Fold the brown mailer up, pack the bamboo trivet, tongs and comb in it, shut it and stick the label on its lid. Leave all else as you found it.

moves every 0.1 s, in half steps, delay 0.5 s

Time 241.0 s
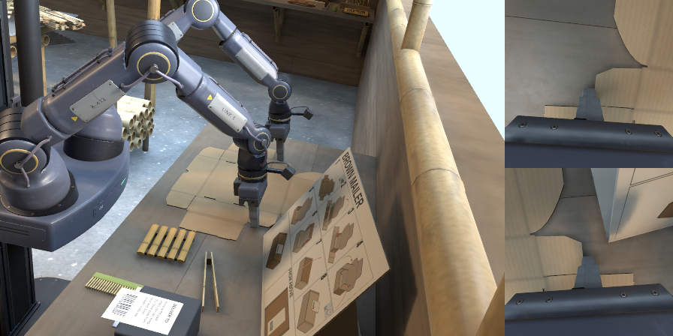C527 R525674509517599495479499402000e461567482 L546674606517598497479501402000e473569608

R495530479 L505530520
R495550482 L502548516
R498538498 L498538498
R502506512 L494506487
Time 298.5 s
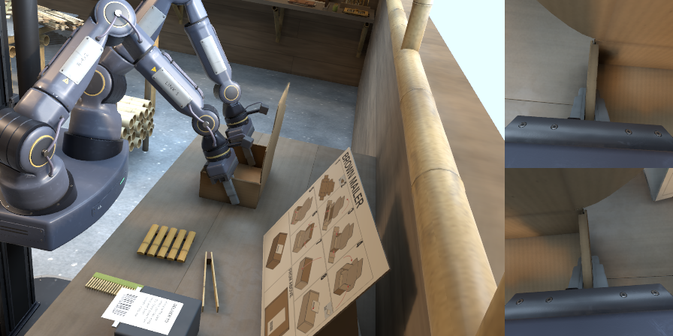C527 R513673533544589490481499402010e429569542 L524673591544589491480500402009e458553600

hold
hold
L498498498500500500500
hold
hold
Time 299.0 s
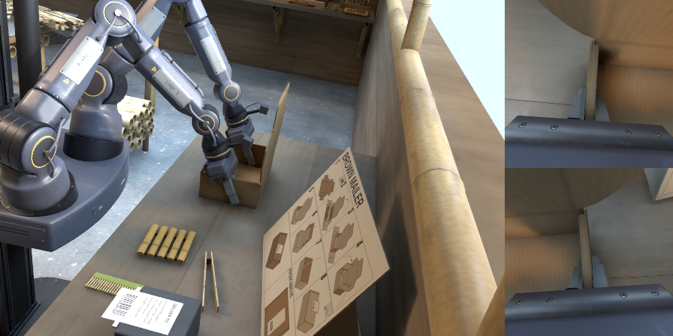C527 R513673533544589490480499402010e428569542 L524673591544589491480500402009e457553600

hold
R500502498495502497536 L498498498500500500536
hold
hold
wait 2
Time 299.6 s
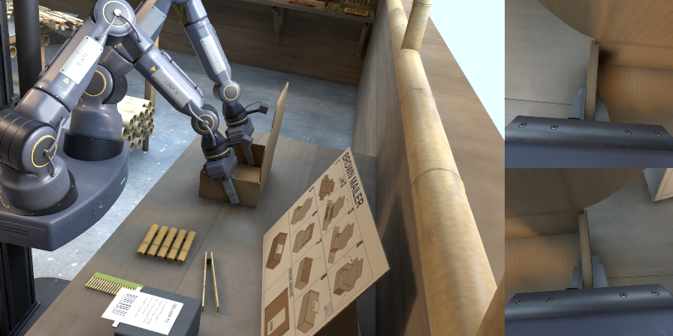C527 R513673533544589490480498402009e428569542 L524672591545589491480500402009e457553601

hold
hold
hold
R492490499 L494488501
R476460503 L478456503502500498500
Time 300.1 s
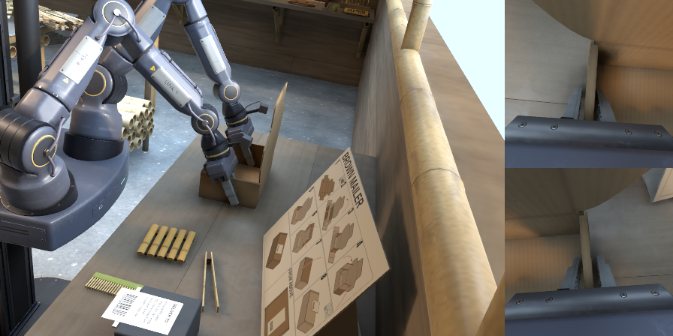C527 R513672533545589489480498402032e427569542 L524672591544589491480500402029e457553601

R463426509 L464424505
R457404510 L458404506
R456404500502502500500 L464404515501500508500
R452416475502510502500 L471412537503500524500
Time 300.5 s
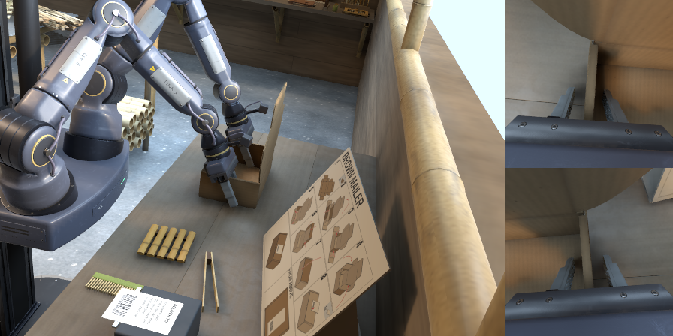C527 R513672533545589488480497402045e427570543 L524672591544589491480500402045e457553601

R450438451507524505500 L479424562507500535500
R454468432513544508500 L488446587510500541500
R459488423518558512500e489496494 L496462600510500543500
R460496417520564513500e502500498 L501472605511498545500
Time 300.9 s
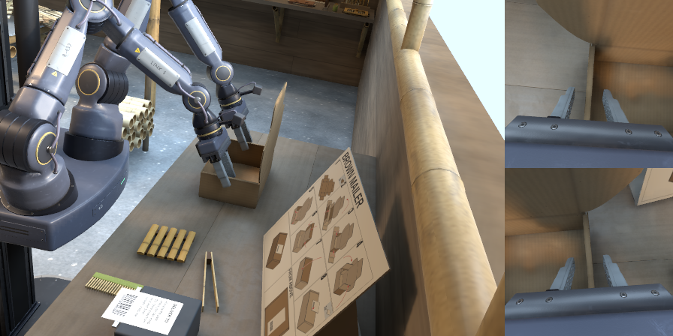C527 R506657535546588488480497402045e415564542 L517657593545589491480500402045e443545599

R460500419520564511500e511496494 L502480587507500537500
R459502415520566513500 L501488550505500521500
R460502419518564514500 L498496512
R460502417520564511500
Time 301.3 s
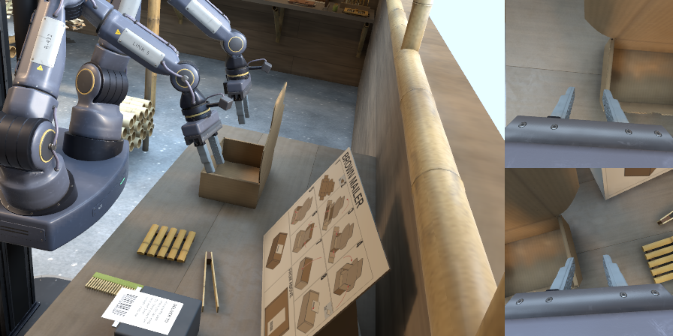C527 R496646524539591485458503409045e404557536 L513643607522598496480500402045e435542599

R460508419520564511500
R460516419520564513500
R463524423518564514500
R463532423520566511500e567504472
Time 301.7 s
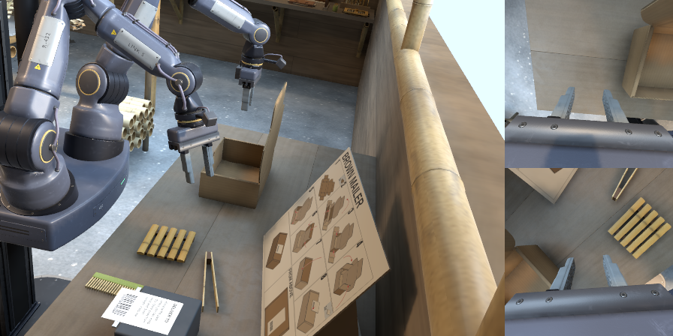C527 R488646507522596484421508439045e406555534 L514640622500600500480500402045e447546596

R467532436518556510500
R480518462509530505500
hold
R498500500500500500500
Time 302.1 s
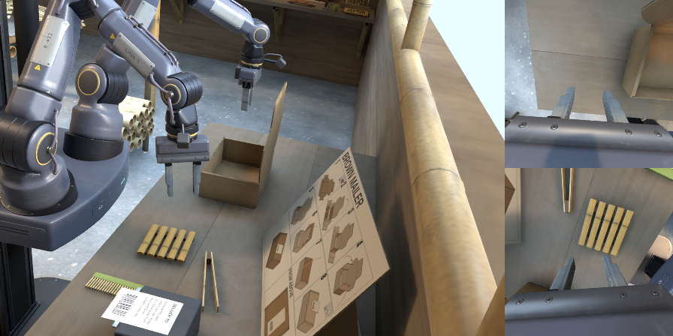C527 R480649491508599492402506482045e413553529 L514640622501600500480500402045e447546596

hold
hold
hold
R502512500500498500540
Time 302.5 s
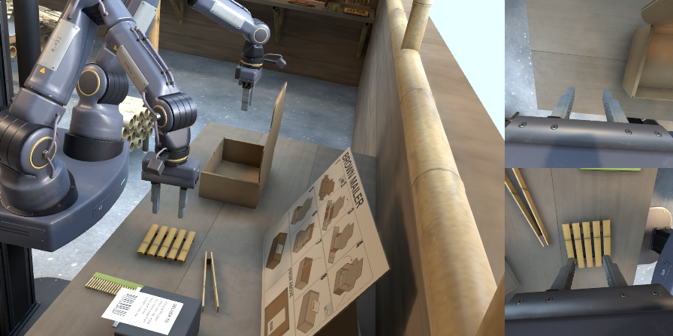C527 R475654480501600500401501514045e424553524 L514639621501600500480500402045e447547596

R502528500500498500540
R502536500500498500540
R500534500500500500540
R498530498500500500540
R496528499500500500536
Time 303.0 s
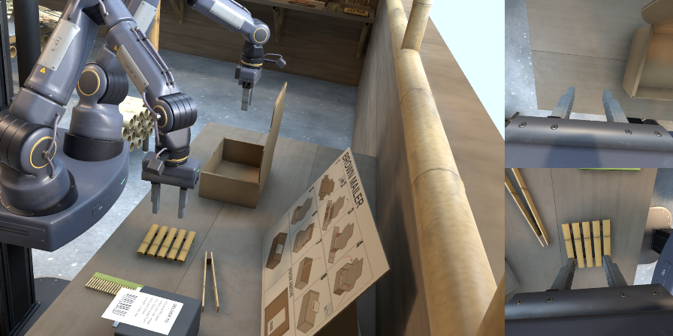C527 R475654480501600500401501514045e425553524 L514640621501600500480500402045e447547596

R498538498
R498548498
R498546498
R498532498
